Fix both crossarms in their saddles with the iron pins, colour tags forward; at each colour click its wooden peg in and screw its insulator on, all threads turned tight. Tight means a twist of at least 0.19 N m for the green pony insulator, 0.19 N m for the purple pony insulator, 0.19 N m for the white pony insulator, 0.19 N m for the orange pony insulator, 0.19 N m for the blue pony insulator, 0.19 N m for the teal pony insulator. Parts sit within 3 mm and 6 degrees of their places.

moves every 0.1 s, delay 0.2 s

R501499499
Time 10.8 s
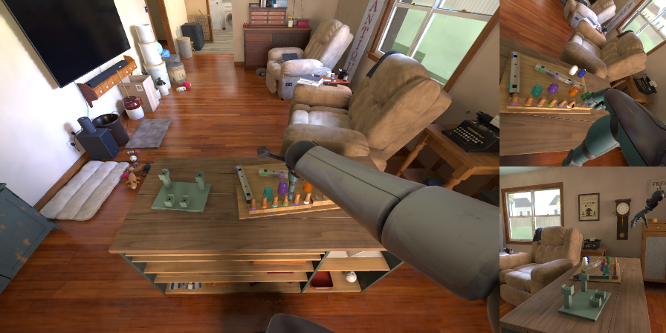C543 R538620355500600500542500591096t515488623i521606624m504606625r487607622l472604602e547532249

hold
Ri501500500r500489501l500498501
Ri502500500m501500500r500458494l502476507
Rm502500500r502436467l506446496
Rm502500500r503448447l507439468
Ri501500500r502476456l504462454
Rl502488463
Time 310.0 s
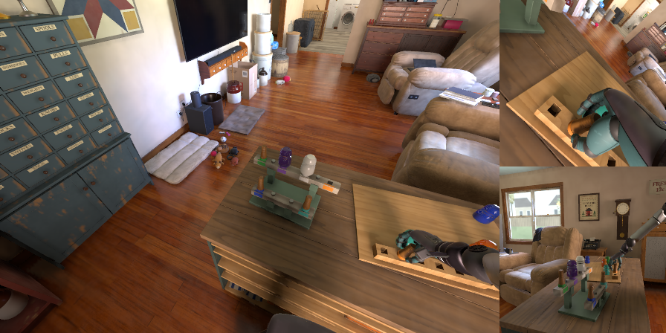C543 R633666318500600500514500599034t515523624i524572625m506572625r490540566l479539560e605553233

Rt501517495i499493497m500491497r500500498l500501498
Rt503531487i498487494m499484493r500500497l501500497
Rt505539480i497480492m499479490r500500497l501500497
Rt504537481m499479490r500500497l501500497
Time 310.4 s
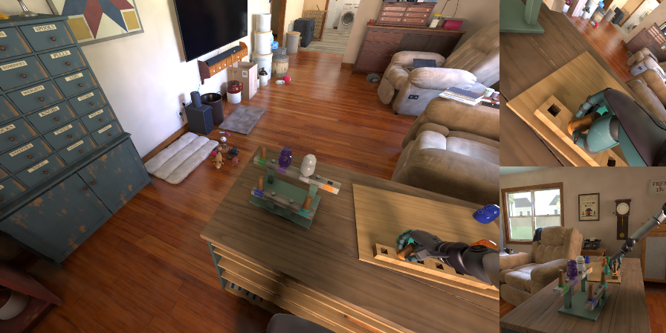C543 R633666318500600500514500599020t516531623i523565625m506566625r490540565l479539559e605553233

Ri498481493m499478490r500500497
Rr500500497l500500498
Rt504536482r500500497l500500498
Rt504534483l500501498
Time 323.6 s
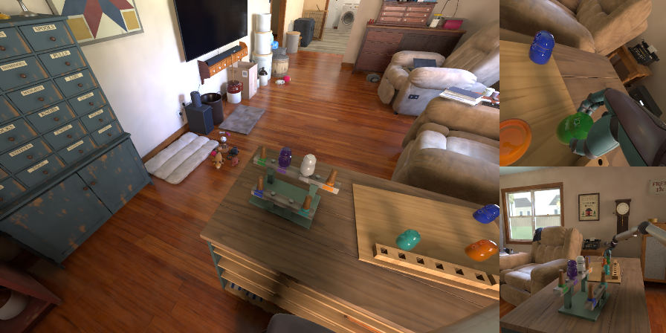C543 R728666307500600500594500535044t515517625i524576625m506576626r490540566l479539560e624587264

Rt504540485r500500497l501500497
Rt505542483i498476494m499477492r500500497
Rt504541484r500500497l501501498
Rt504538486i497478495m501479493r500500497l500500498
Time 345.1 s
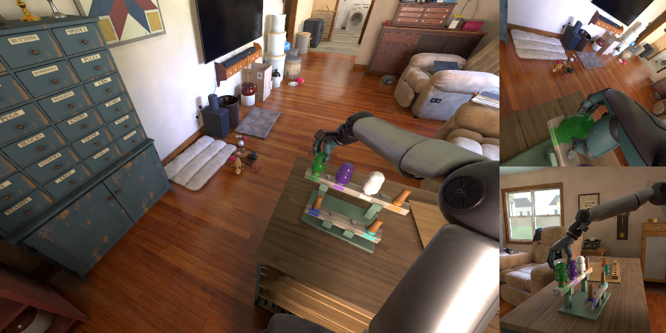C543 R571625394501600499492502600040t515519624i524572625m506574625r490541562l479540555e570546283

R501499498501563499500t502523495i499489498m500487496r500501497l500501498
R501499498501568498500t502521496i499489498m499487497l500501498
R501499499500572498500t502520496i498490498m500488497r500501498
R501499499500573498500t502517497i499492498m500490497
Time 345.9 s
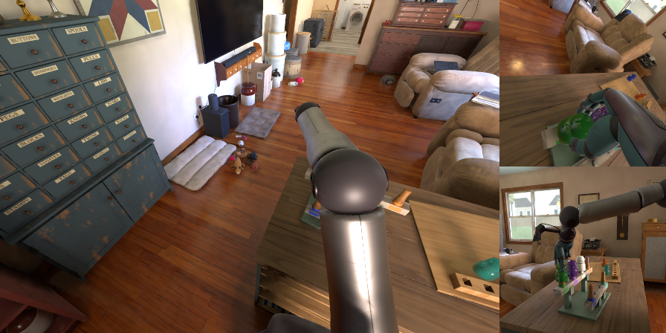C543 R572625393500600500599500517042t515517625i524573625m507574626r490542557l478541551e536556299

R500498497500464500500t500496500i500505500m499504499r500499502l501498502
R500499497499443500500t500498500i500503500r500499504l501498503
R500499498499432500500t500501500m500500499l500499502
R500500499500428500500i500499500m500498500l500500502
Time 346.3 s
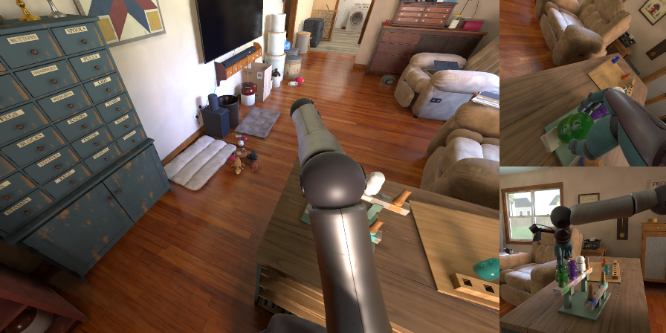C543 R572625393501600500600499506050t515514625i524578626m507579626r490541558l478541553e535558301

R499499499500430501500r500500502l500500502
R499499498501434501500r500500502
R500498499501438500500r500500502l500500502
R501497499502440500500r500500502
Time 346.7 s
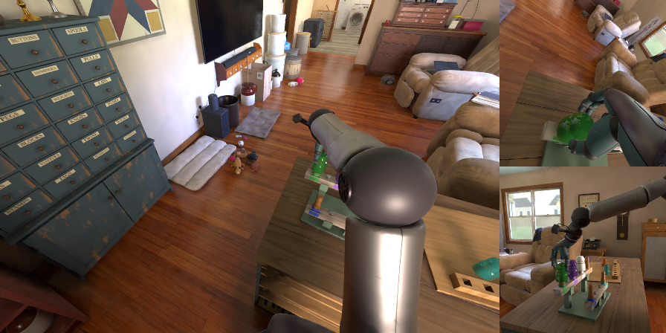C543 R572625393500600498567501574049t515515625i524579626m506579625r490540562l478539556e545546288

R501497499501440500500r500500502l500500502
R501497499501438501500r500500502
R501496500501435502500t500502500i499497500m500498500l501500502e579539511
R502495500501437503500t500505500i499495500m500495500
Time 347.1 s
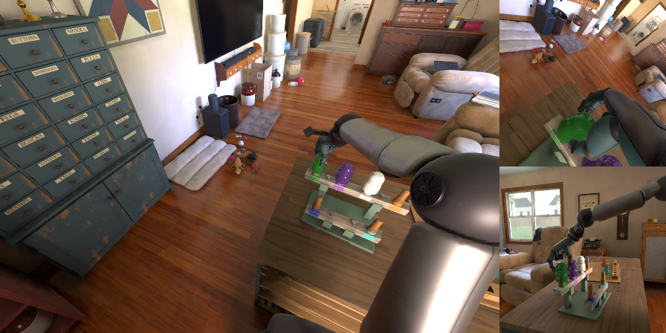C543 R571626393502600498505502600049t515515625i524578626m506578625r490540565l478539558e565545283

R503495499502443503500t500501500i500495500m500495500
R504496499502458502500t499500500i500495500m500495500
Rt499511498i500495499m500495498r500500499l500500499
Rt500530493i499488497m500488496r500500497l500500497
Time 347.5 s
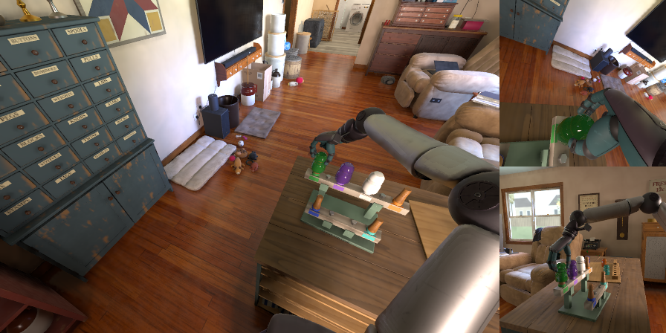C543 R571625393502600499439502579044t517516625i523574626m506575626r490540566l479539560e587557287

R501499499500497501500t503545484i498480494m499482493
R501498499t503545483i497478493m499481492r500500497l501500497
Rt503543484i497477493m500479492r500500497l501501498
Rt502538487i497479494m501481493l501501498
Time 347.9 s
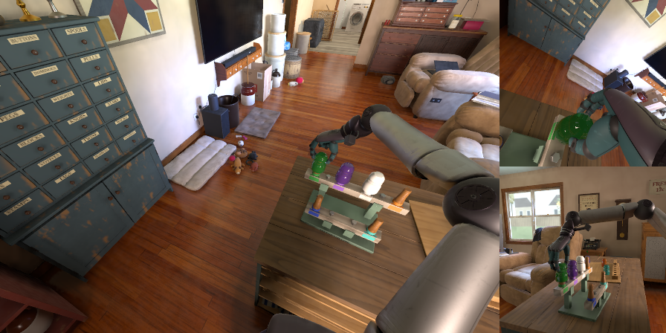C543 R571625393501600500424501565041t517518624i524573625m506573625r490540564l479539557e591563290

R500498499500504500500t501530492i498484496m501485496r500500497l500500498
R500498499500517500500t500524494i498487497m500488497l500500498
R500498499500534500500t500519496i498490498m500491498r499500497l500500498
R499499499500550499500t501517497i498491499m500492498l500500498
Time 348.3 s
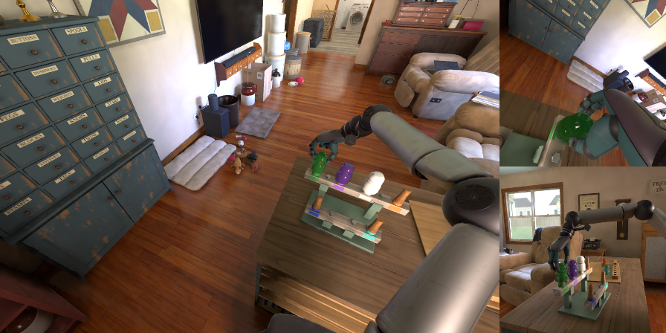C543 R571625393500600500424501566040t516518624i525573625m506573625r491540561l479540555e591563290

R499500498500560499500t501516497r500501498l500501498
R500500498501563499500t502517497i498491498r500501498
R501500498501562499500t503523495i498489497m500490497l500501499
R501500498501560500500t504527494i498486497m500487496r500501499l500501499
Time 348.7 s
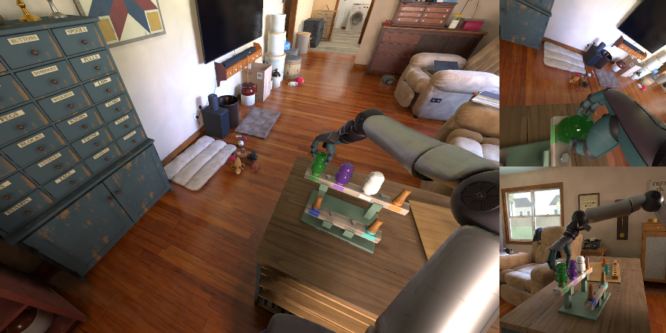C543 R571625394501600498462502593042t515517624i524573626m506574625r490540558l479540552e581552284

R501500498501559499500t505533491i498483496m500484495r500502499
R500499498501560499500t505535489i498481495m500483494
R500499498501564498500
R500499498500569498500t505534490
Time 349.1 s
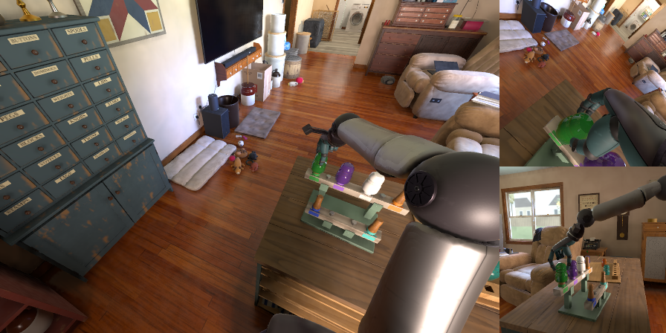C543 R572625394499600499530501595041t515518624i524573625m506574625r490542556l478542551e558544283

R500499499500572498500t504533490i497482495
R500499499500572498500t503523495i497487498m499488497
R499499498500565498500t500507499i499496499m500497499
R498499498500550499500t500499500i500501500m500501500
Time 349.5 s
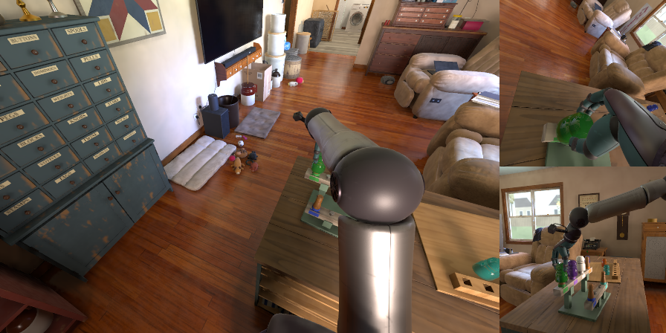C543 R572625394499600500587501549040t516518624i525573625m506574625r490543556l478542551e539549292

R498499498499518499500t500497500i501503500m501503500
R499499498499485500500t501496500i500504500m500504500
R500499497499457500500i500503500
R500499497499439500500
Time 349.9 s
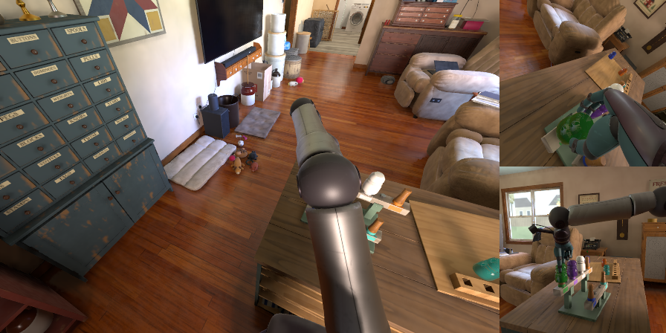C543 R572625393500600501600500492045t515516624i525576626m506577626r490543556l478542551e534562304

R500500497499431500500m500500499r500499502l500499501
R499500498500428500500t499501500i499500500m500499500r500497503l501497503
R499499498500431500500r500498506l500499504
R499499498501436500500t499502500r500499504l500499503e562486476
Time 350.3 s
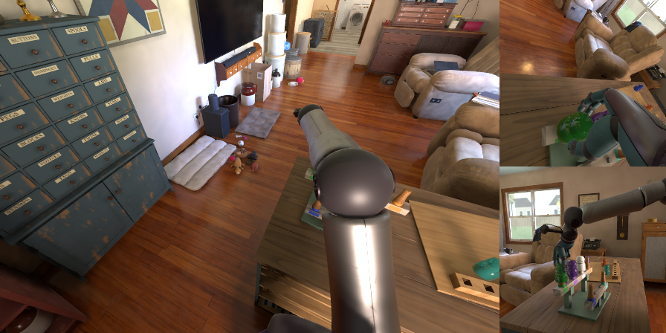C543 R572625393500600499588501547051t516513624i525578626m506579625r490542556l478542551e538550293

R500498499501439500500r500500503l500500502
R500498499501440500500t500501500r500500502l500500502
R501497499501440501500r500500502
R501497500501437501500r500500502l500500502
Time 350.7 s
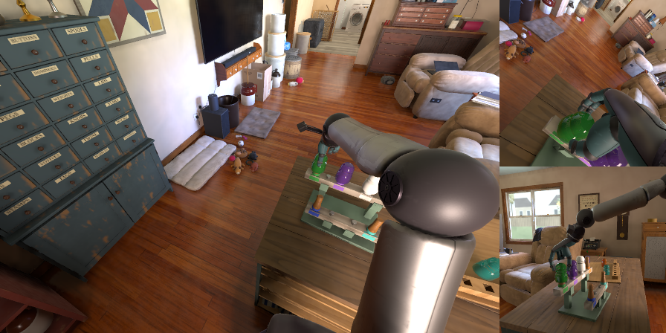C543 R571626393501600498532502595049t515515624i524578626m506579626r490540561l478540555e556544284

R502496499501435502500t500505500i500494500r500500503l501499503
R502496499501438502500l501499503
R503496499501449502500t500500499i500494500
R503498499501478502500t499505499i499499499m500497499
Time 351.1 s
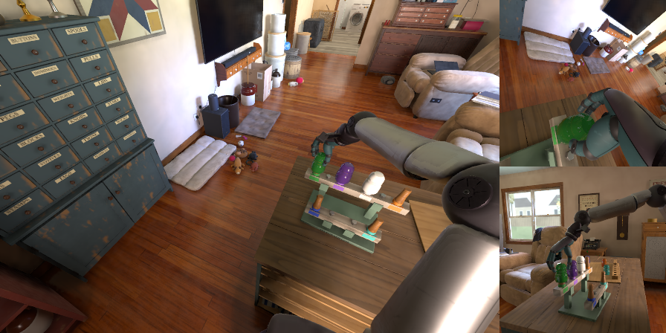C543 R571626393502600498464503593048t515515625i524577626m506578626r490540564l478539558e579551284

R502499499501510502500t500520496i499492498m500490497r500500498l500500498
R501500498500540501500t502537490i498485496m500483495r500500497
R500500499500557500500t504545484i498479494m499480493l501500497
R500500499500563500500t505543484r500500497l501501497
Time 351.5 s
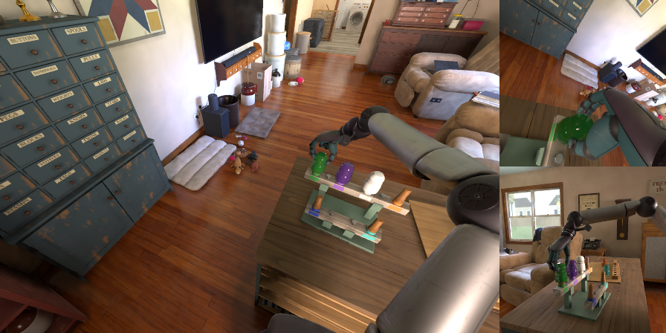C543 R571625393501600500434501576043t516517624i524573625m506576625r490540565l479539559e588558287

R501500499501562500500t505543483i497477493m499478492r500500497
R502499499502560499500t504541484i497478494m500479493l500500498
R502499499501559499500t504537487i497480495m500481494r499500497l500500498
R502499499501560499500t503534489i497482495m500482495l500500498
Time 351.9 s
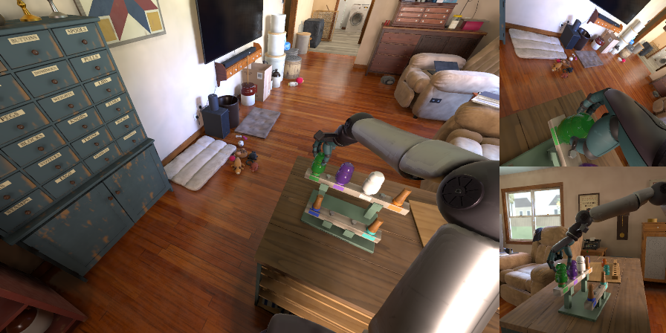C543 R571626393500600498494502600040t516520624i524573625m505575624r491540561l479540555e570546283

R502499499501564499500t503530491i498483496m500485496r500501497l500501498
R502499499501568499500t503527492i498484496r500501498l500501498
R502499498501572498500t502526493i498485497m500486496r500501498
R501499498501573498500t501520496i498488498m500489498e466543547
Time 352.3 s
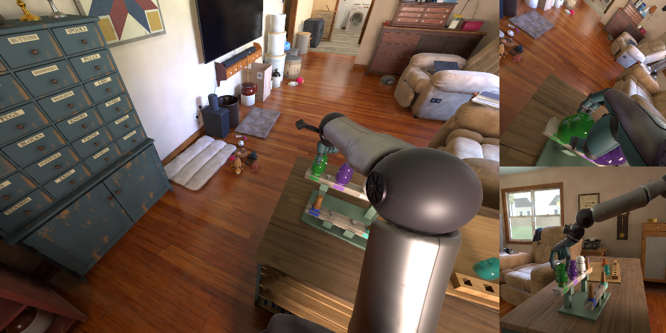C543 R571626394500600499558501582040t516520624i524573625m506576625r490540559l479540553e547545286

R500499498500567498500t500508499i499496499m500496499r500500501
R500499498500555499500t499500500i500501500m500501500l500500501
R500499497500524500500t500498500i500503500m500503500
R500499497500491500500t501496500i500505500m500505500
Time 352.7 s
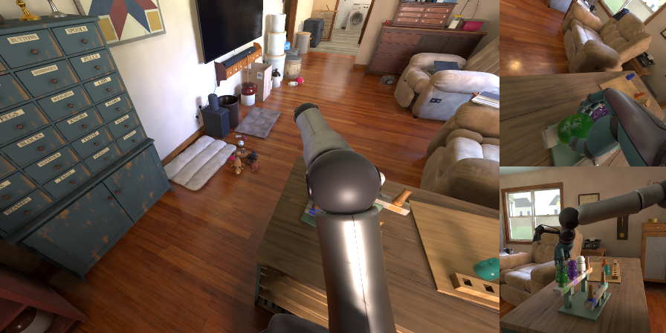C543 R572626394500600500599500515041t516518624i524573625m506576625r490541557l479541552e535557300

R500498497500461501500
R500499497499442500500m500501500
R500499498500432500500t499499500i499500500m500497500r500500502l500500502
R500500498500428500500t499500500m500497500r500499504l500500503
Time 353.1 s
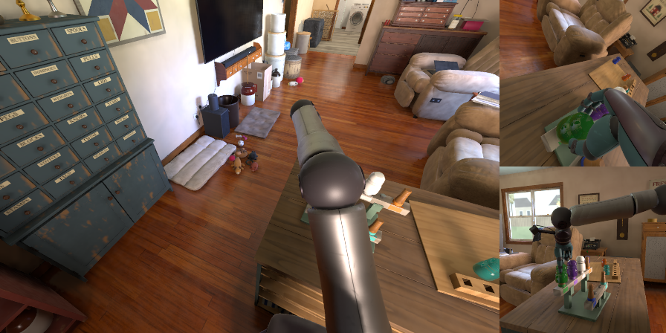C543 R572626393500600500600500508050t516515624i525578625m506581625r490541558l478541553e534558301

R499499498500430500500t499501500l500500503
R499499498501434500500r500498503l500500503
R499498499501438500500r500500502
R500497499501440501500r500500502
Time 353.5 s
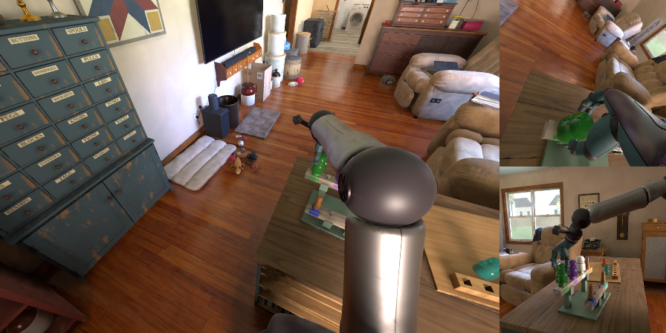C543 R572626393500600498566501575049t515514624i524578625m506578625r490540562l478541555e545546288

R501496500501440501500r500501503l501498503
R501496500501438502500
R502495500502435502500t500504500i500497500m500496500l501499502
R502495499502437502500t500505500i500495500m500495500
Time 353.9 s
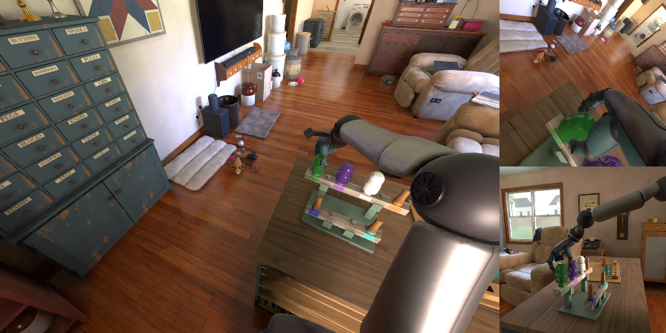C543 R571627393502600497503503600049t515515624i524578625m506578625r490540564l478540558e566545283

R503496499502444502500t499500500i500495500m500495500
R503497499501460502500t499499500i500495500m500498500
R502498499t499513498i499495499m500494498r500500499l500500499
Rt501532492i499487497m499487496r500500497l500500498
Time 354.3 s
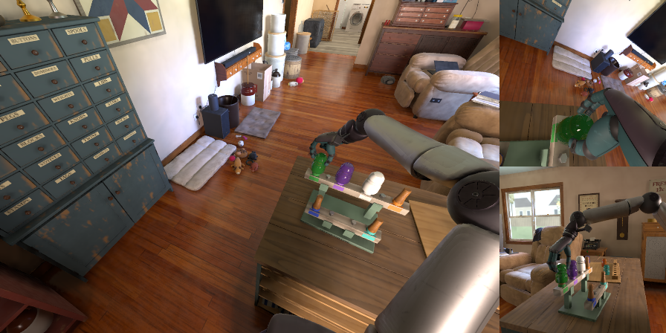C543 R571626393502600499438502578044t516515625i524574625m506575626r490540566l479539560e586557287

R500498498500497501500t504546484i498480494m499481493l500500497
Rt504545483i498478493m499480492r500500497
Rt504544484i498477493m500479492r500500497l501501497
Rt503538487i498480494m500481493r500500497
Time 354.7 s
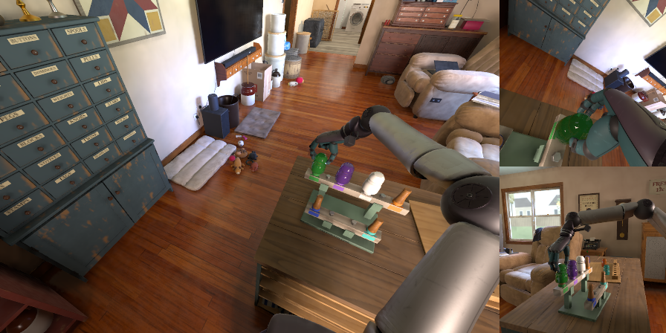C543 R572626393501600499424501565041t516518624i524573625m506573625r490540564l479539558e590562290

R499498499501505500500t502530491i498484496m500485495r500500497l501501498
R499499499501519500500t501522495i498489498m500490497r500500497l500500498
R499499499501536500500t501520496i498490498m500491498l500500498
R499500499500552500500t502519496i499491498m500492498r500501497l500500498
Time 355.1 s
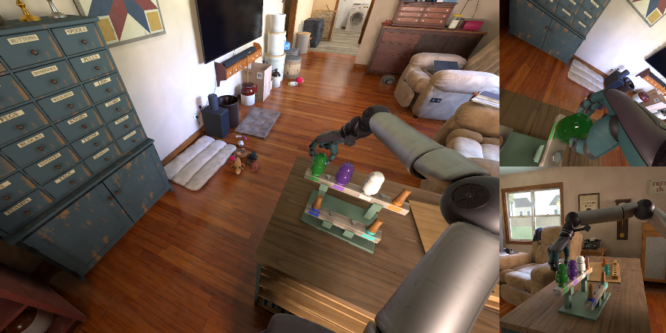C543 R571626393501600499425501566041t515518624i524573625m506573625r491540560l479540555e590562290

R500500499501561500500t503522496i499489498m500490497l500501498
R500500498501563500500t503525495i499488498m500489497r499501499
R500500498502562499500t505533491i498484496m500485495r499501499
R500500498501560499500t505534490i498483496m499484495r499502499l500501499
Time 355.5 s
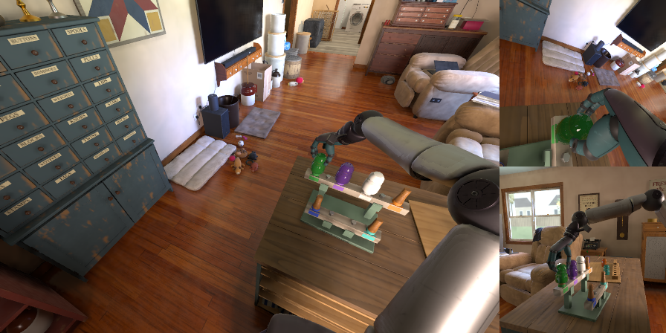C543 R571626394501600498464502593042t514517624i524573625m506573625r491541557l479540552e579551284

R500500498501559499500
R500500499501560499500t506533491
R500500499501565499500e440515524
R500500499501570498500t506530492i498484496m500485495r500501500
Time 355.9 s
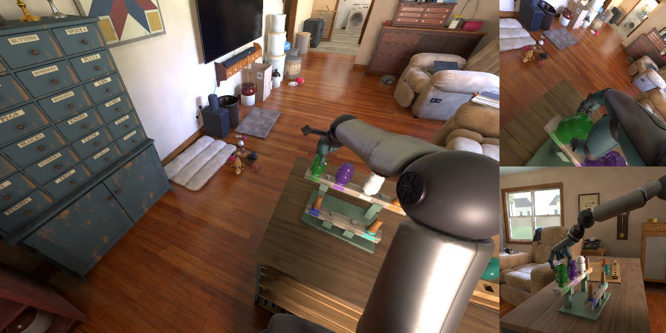C543 R571626393500600498532501595041t514518624i524573625m506574625r490542556l478542551e555544284

R500500499501573498500t505529493i498485497m500486496
R499500499500571497500t503519496i498490498m500491497
R499500499500564498500t500505500i500498500m500498500r500499500
R499500498500547498500t499499500i500501500m500501500
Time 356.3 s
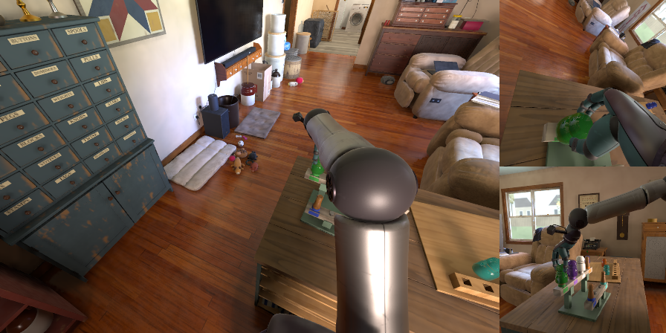C543 R572626394499600499588501547041t515517624i524573625m506573625r490543556l478542551e538550293

R499500498500515499500t500497500i500503500m500503500
R499500498499482500500t501496500i500504500m500504500
R500499497499455500500
R500499497499438500500m500502500
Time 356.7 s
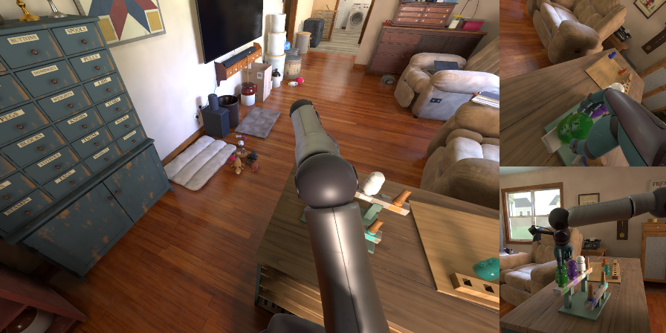C543 R572627393501600500600499493045t514516624i524576626m506576626r490542556l478542551e533563305

R500499498500430500500m500500499r500500501l500500501
R500499498500428500500t500501500m500499500r500500503l500498504
R500499498500432500500r500499504l500499503
R500498498501437500500t501502500r500498507l501498505
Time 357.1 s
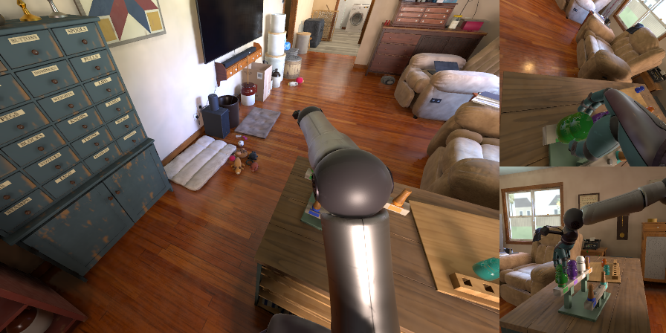C543 R572627393500600499587501549051t514513625i524578626m506579625r490542556l478542551e538550293

R501498499501440500500r500499505l500500503
R501497499501441501500r500499504l500500503
R501497499501440501500t500501500r500500502l500500502
R502497499501437502500r500500502
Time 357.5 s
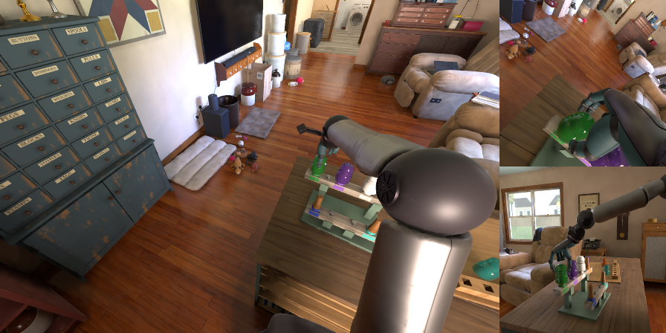C543 R571627393501600498531502595049t515514625i524578626m506578626r490540563l478540556e555544284

R502496500501435502500t500505500i500494500m501494500r500500502l501499502
R503496500501439502500
R503496499501451502500t499500500i500494500m500494500
R503497499501482502500t499511498i499496499m500496498r500500499e520520508
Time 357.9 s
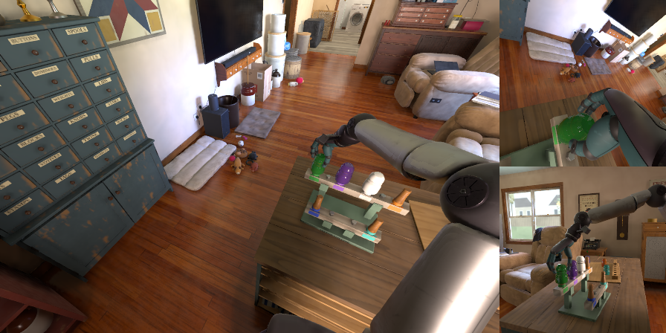C543 R571627393502600498463503593047t515515625i524577626m506577626r490540566l478540558e579551285

R502498498501514502500t500529493i498489497m499488495r500500497l500500498
R501499498500542501500t502544485i498482494m499482492
R501499498500558500500t504544484i498480494m499480492r500500497l501500497
R501499499501563499500i498479494m500478492r500500497
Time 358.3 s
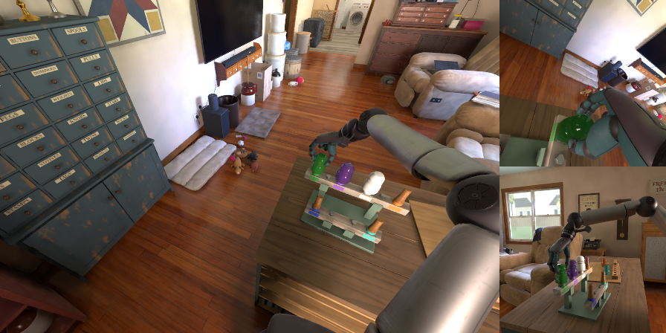C543 R571626393501600500435501576042t516517624i524572625m506574625r490540565l479539559e588558287

R502499499501562499500t504540486i497481495r500500497l501501498
R502499499501560500500t503536488i497482495m500480493r500500497l500500498
R502499498501559500500t503532491i497485497m499483495r500500497l500500498
R502499498501560499500t502528493i497487497m499485496l500500498
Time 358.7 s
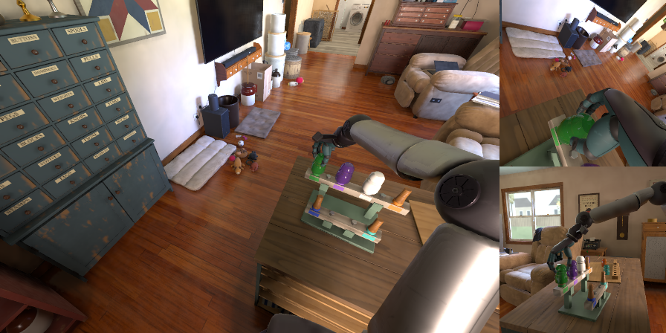C543 R571627393501600499496501600039t515519624i525572625m506575625r490540562l479539556e569546283

R502499498500564498500t502524494i497488497m500486496r500501497l500501498
R502499498500569498500t502522495i498489498m500487497l500501498
R502499498500572498500t501520496i498490498m500488497
R501499498501572498500t500516498i499492499m500491498
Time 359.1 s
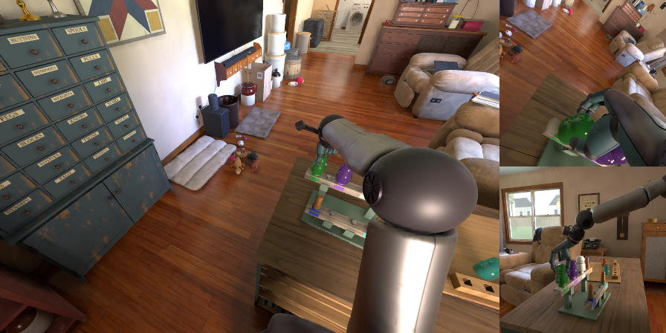C543 R571627394499600499559501581040t515518624i524573625m506575625r490540559l479540553e546545287

R500499498500565498500t500506499i499497499m500497499
R499499498500552499500t500499500i500501500m500501500r500500501l500500501
R499499498500521499500t500498500i500504500m500503500
R499499497500489500500t500496500i500505500m500504500
